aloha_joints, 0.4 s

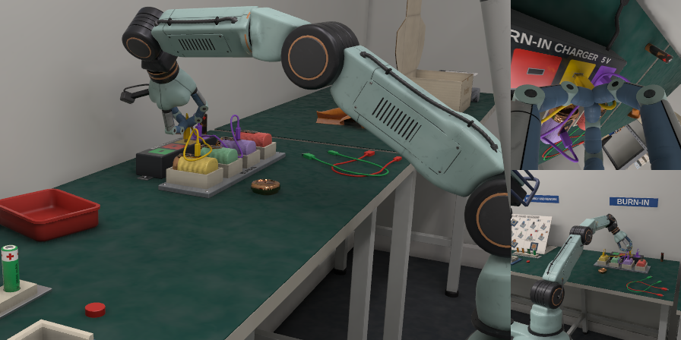R joints 5 38 42 -38 81 89, 658 -214 83, 3 -63 -77, -1 -77 63, 0, tips 0 -10 132, 7 -1 135, -7 0 135. Torso joints 27. Base. Camera -85 1070 381, 40 -88 -26, -91 -42 3
[0.093, 0.667, 0.737, -0.664, 1.419, 1.557, 0.00, 0.000, -0.010, 0.132, 0.007, -0.001, 0.135, -0.007, 0.000, 0.135, 0.027, 0.000, 0.000, 0.000]

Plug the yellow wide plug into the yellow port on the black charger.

[0.093, 0.671, 0.772, -0.667, 1.390, 1.580, 0.19, 0.000, 0.009, 0.115, -0.025, -0.015, 0.098, 0.024, -0.014, 0.099, 0.027, 0.000, 0.000, 0.000]
